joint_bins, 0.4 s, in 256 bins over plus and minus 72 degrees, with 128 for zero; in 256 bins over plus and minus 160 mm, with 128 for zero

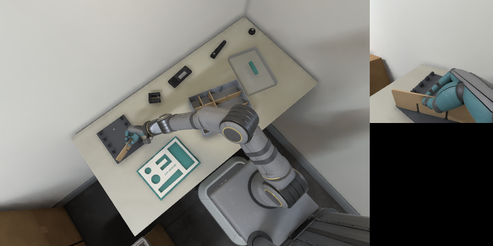R joints -3 51 23 92 -77 -21 99, 546 319 69, -16 72 -68, 98 21 0, 0, tips 13 34 104, 14 45 105, 5 37 59. Torso joints 537. Base. Camera 218 245 992, 26 -17 -95, -62 -78 -3

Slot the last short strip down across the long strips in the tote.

128 117 128 130 111 129 151 0 128 127 129 127 129 129 128 128 127 128 128 128 128
